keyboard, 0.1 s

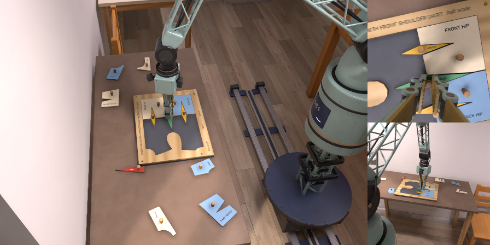R -64 1081 1052, 0 100 -1, 19 1 98, 12. Camera 1123, 0 74 68, 100 0 0

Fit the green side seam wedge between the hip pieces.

> z10
